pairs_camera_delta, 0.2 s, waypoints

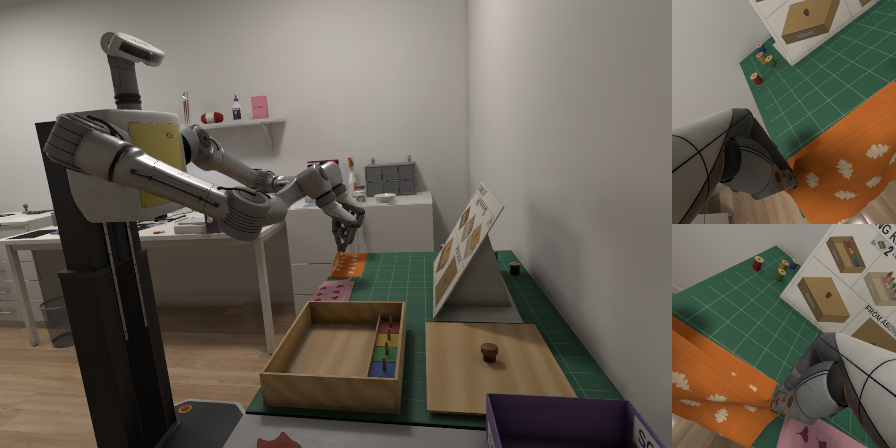R 18 75 1281, -11 96 24, 97 15 -17, 0, tips 18 46 135, 18 55 136, 7 49 68, -11 47 60. L 52 33 1491, -11 97 24, -97 -15 17, 0, tips 18 -46 135, 18 -56 136, 7 -49 68, -11 -47 60. Base. Camera 430, -8 -98 -21

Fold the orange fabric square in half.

R: position x=+21 y=+22 z=+0 rotation rx=+1.2 ry=-1.2 rz=+5.3 thumb thumb_x=+6 thumb_y=+40 thumb_z=-23 index index_x=+9 index_y=-39 index_z=-24 middle middle_x=+0 middle_y=-1 middle_z=+1 ring ring_x=+0 ring_y=+0 ring_z=+0 | L: position x=+21 y=+19 z=-1 rotation rx=+1.2 ry=-1.2 rz=+5.3 thumb thumb_x=+6 thumb_y=-41 thumb_z=-23 index index_x=+9 index_y=+41 index_z=-25 middle middle_x=+0 middle_y=+0 middle_z=+0 ring ring_x=+0 ring_y=+0 ring_z=+0 | base forward=+0 left=+0 turn_left=+0.0
